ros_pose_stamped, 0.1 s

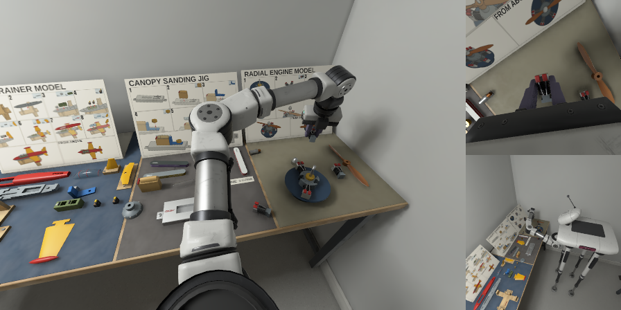R 720 -416 106, 25 -13 -96, -36 -93 3, 24. Base. Head -11 43. Camera 251 -16 497, 72 -15 -68, -20 -98 0
pose: {position: {x: 0.7203, y: -0.4160, z: 0.1063}, orientation: {x: 0.973, y: -0.181, z: 0.136, w: 0.041}}
gripper: {position: 0.0238}
base: {forward: 0.0000, left: 0.0000, turn_left: 0.000}
head: {pan: -0.200, tilt: 0.749}

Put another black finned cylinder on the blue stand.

pose: {position: {x: 0.6780, y: -0.4043, z: 0.1052}, orientation: {x: 0.935, y: -0.326, z: 0.126, w: 0.055}}
gripper: {position: 0.0000}
base: {forward: -0.0001, left: 0.0000, turn_left: 0.000}
